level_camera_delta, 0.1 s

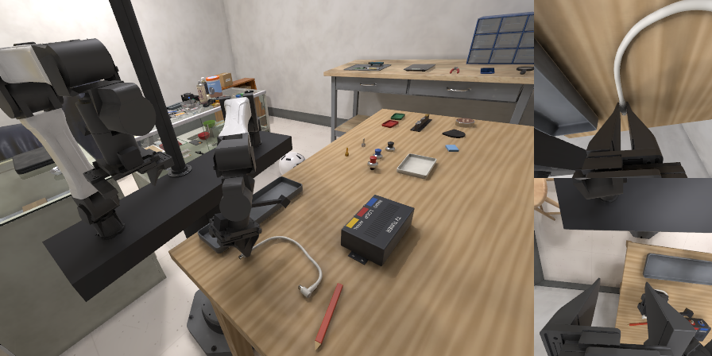R -310 260 434, 0 100 2, 68 -1 74, 75. L -110 471 438, -28 93 -23, 62 -1 -79, 11. Camera 1289, -7 52 85, 99 13 0

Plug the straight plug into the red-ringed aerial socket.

R500500500 L500477501499494500490
